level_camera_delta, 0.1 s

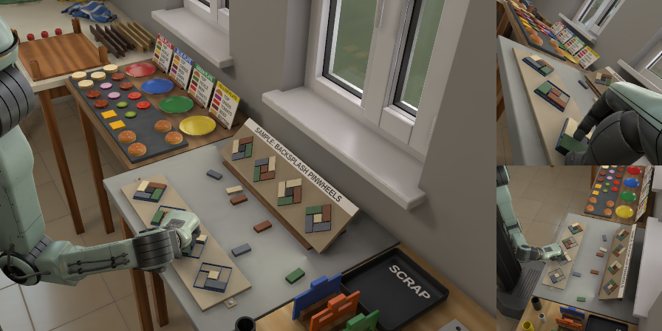R -158 895 864, 5 96 29, 21 -29 93, 7, tips 19 37 148, 21 74 150, 8 53 82, -13 50 73. Base. Camera 930, 1 60 80, 100 -1 0

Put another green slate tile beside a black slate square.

R501502500500499505501t500499500i500500499m500500500r500500500 B500500500
